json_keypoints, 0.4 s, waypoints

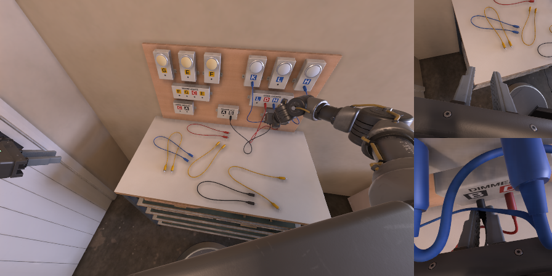R 667 -513 120, 54 -21 -82, -36 -93 0, 11. L 486 390 338, 45 -50 -74, -75 -67 0, 25. Base. Head -13 50. Camera 120 -16 745, 63 -14 -76, -22 -98 0
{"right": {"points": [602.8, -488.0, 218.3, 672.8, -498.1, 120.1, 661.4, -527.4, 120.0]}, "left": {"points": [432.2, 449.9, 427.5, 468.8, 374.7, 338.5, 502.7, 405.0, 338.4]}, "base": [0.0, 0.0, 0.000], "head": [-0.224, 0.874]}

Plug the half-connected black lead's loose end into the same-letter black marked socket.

{"right": {"points": [603.1, -486.9, 214.8, 671.3, -503.2, 117.0, 663.8, -521.7, 116.9]}, "left": {"points": [435.9, 448.5, 426.2, 472.9, 373.7, 336.9, 506.5, 404.3, 336.9]}, "base": [0.3, 0.0, 0.001]}
